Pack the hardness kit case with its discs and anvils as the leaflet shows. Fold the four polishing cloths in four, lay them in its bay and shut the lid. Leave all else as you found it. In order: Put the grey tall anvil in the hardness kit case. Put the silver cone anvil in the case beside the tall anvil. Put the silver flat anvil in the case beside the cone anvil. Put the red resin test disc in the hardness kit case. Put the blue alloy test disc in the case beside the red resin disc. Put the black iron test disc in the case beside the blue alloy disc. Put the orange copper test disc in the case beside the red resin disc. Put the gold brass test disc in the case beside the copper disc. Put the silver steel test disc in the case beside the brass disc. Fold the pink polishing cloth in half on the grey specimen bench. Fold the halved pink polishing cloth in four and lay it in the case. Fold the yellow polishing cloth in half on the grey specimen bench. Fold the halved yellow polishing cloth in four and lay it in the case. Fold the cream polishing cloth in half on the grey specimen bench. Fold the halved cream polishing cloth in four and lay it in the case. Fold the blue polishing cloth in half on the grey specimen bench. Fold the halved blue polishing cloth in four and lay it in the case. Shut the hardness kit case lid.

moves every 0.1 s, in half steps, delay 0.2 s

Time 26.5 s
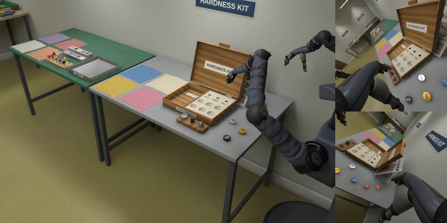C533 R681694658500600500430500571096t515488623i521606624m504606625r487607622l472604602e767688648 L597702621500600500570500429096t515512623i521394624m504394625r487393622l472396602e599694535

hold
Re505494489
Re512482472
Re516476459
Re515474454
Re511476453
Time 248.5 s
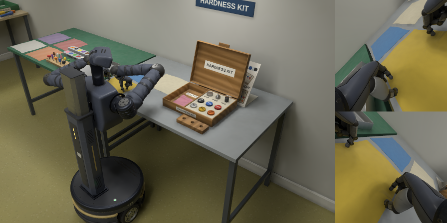C533 R420780749500600500548499588016t515525624i515568626m506544574r490540566l478539560e482719697 L378780784501600501421501439014t515474625i515432626m506456574r490459566l478461559e286760749

Rt500504500i500494500 Lt501494500i501506500
R500504500i501494500 Lt501494500i501506500
Rt500504500i501494500 Lt501494500i501506500
Rt500504500i501493500 Lt500494500i500507500
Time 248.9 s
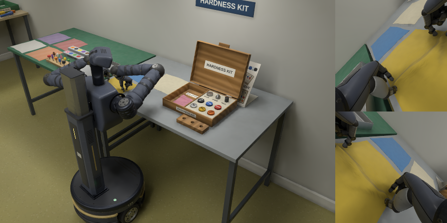C533 R420780749500600501548499588009t515529624i515561626m506544574r490540566l478539560e482719697 L378780784501600501421501439005t514468625i515439626m506456574r490459566l478461559e286760749

Rt500504500i501493499 Lt500494499i501507499
Rt500504500i501492498 Lt500494500i501507499
Rt500504500i501494498 L500504500t500493499i501507498
Rt500504500 Lt500496499i500504499
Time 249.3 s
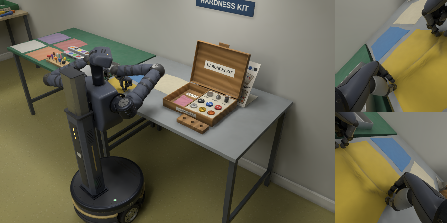C533 R420780749500600501548499588000t515534624i517553626m506544574r490540566l478539560e482719697 L379780784501600501421501439000t515462625i516446626m506456574r490459566l478461559e286760749

Rt499505500 Lt501486495i502513495m500500499r500500499l501500499
Rt499501500 Lt502477491i504522491m500500497r500500497l501500497
Lt503471487i506529486
Rt500500499i500496499 Lm500500497r500500497l501500497
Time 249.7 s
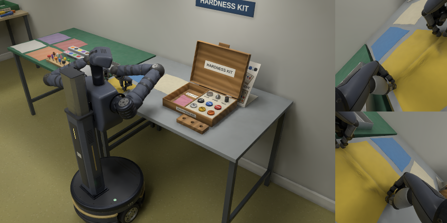C533 R420780749500600501547499588000t515535625i517552625m506544574r490540566l478539560e482719697 L378780784501600501421501439000t515461625i516446626m506456573r490459565l479461559e286760749

Rt500508498 Lm500500497r500500497
Rt501518494i502487494m500500497r500500498l501501498 Lm500500497l500500498
Rt502526490i504478489r500500497 Lm500500497r500500497l500500498
R502504501t503527488i505476487m500500497r500500497l501501497 Lm500500497l500500498
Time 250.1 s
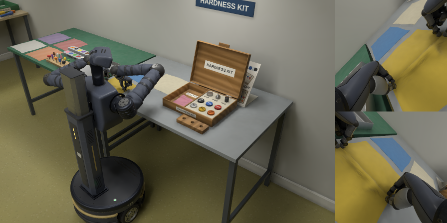C533 R420780749500600501548499588000t515536625i517552626m506544574r490540566l478539560e482719697 L378780784501600501421501439000t515460625i516447626m506456569r490460561l479460555e286760749

Rt503527489m500500497r500500497 Lm500500497r500499497l500499498
Rm500500497r500500497l500500498 Lm500500497l500499498
Rm500500497r500500497l500500498 Lm500500497r500499498
Rm500500497r500500497l500500498 Lm500499498r500499498l500499499
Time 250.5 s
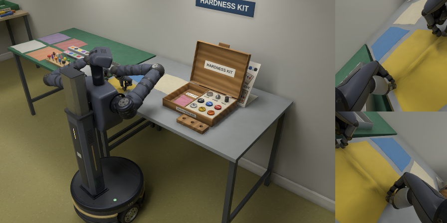C533 R420780749500600501548499588000t515537624i517552625m506544570r490540562l479540556e482719697 L378780784501600501421501439000t515460625i516447626m506456565r490459558l479460553e286760749

Rm500500497l500501498
Rm500500497r500501497l500501498 Lr499499499
R502500501m500500497l500501498 L500500500r499498499
R502496501m500501498l500501498 L500496500
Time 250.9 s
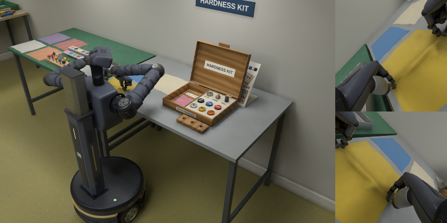C533 R420780749500600501548499588000t515538624i516552625m506544566r490540559l479540554e482719697 L378780784501600501421501439000t515460625i516447626m506455563r490458556l478459551e286760749

R502488501m500501498r500501499 L502488501r500499500
R502480501 L502480501
R500476500r499501499 L500474500
R500474500r499501499 L500472500
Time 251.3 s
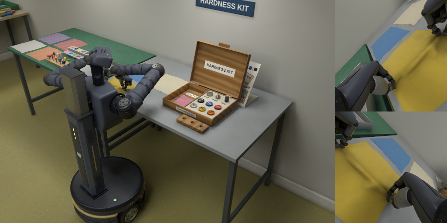C533 R420779749500600500548500588000t515538624i517552625m506545563r490541557l478542552e483719697 L379779784501600501421501439000t515460625i516447626m506455563r490457556l478458551e286760749

R500474500 L500476500
R500478500 L500478500
R500484500r500501500 L500484500
R500488500 L500490500
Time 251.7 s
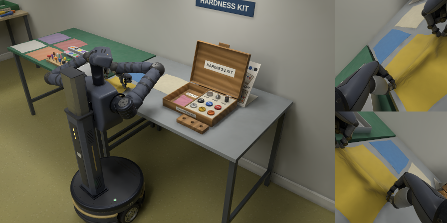C533 R420774749500600500547500588000t515538624i517552625m507545563r490542556l478542551e483716695 L379774784501600501421501439000t515460625i516447626m506455563r490457556l478458551e287758751

L500494500
hold
hold
hold
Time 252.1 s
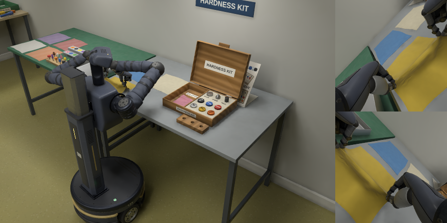C533 R420771749500600500548499588000t515538624i517552625m507545563r490543556l478542551e482715695 L379771784501600501421501439000t515460625i516447626m506455563r490457556l478458551e288758753

R500492500e497488495 L500492500
R500484500e495474490 L500484500
R501472498e492464483 L501474498499500502500
R501464498e492466483 L501464498
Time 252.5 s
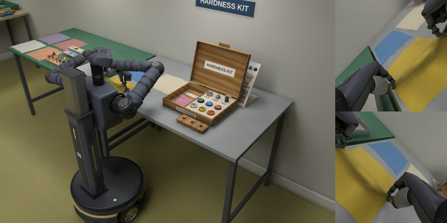C533 R420770749500600500548500588000t515538624i517552625m507545563r490543556l478542551e482714695 L379770784501600501421501439000t515460625i516447626m506455563r490457556l478458551e288758753

R502456501e491462481 L500456500
R502452501e488452476 L500454500
R501452498e485448471 L501452498
R501452498e486452469 L503452497
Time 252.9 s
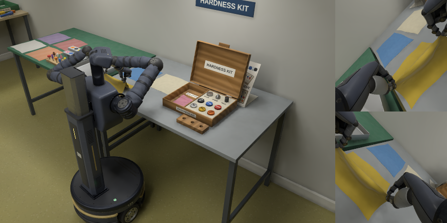C533 R420760749500600500548500588000t515538624i517552625m507545563r490543556l478542551e480703689 L379760784500600501421501439000t515460625i516447626m506455563r490457556l478458551e291754758

R507454491e496466472 L507454491
R513458485499502502500e508480473 L513458485
R521466477498500501500 L519466476498500501500
R525476470498500501500 L525476470497500503500
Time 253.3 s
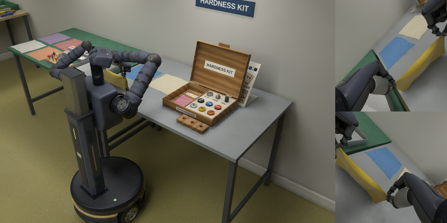C533 R421751748500600500548499588000t515538624i517552625m507545563r490543556l478542551e478696684 L379752783500600500421501439000t515460625i516447626m506455563r490457556l478458551e294751762

R529486465498500501500 L529488465
R529494463 L531494463499500502500
R530498461498500501500 L531498463
R531500463 L531498463498500501500
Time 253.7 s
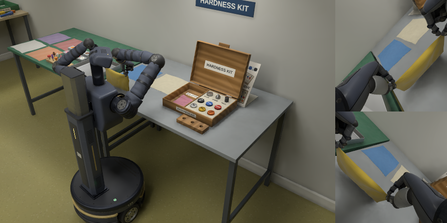C533 R427747741499600499548501588000t515538624i517552625m507545563r490543556l478542551e484695678 L385747776499600499421499439000t515460625i516447626m506455563r490457556l478458551e299744768

R531500463 L530500461
R529500463498500501500 L530500461498500501500
R530502461e527502462 L530502461
R531502463 L531502463499500502500
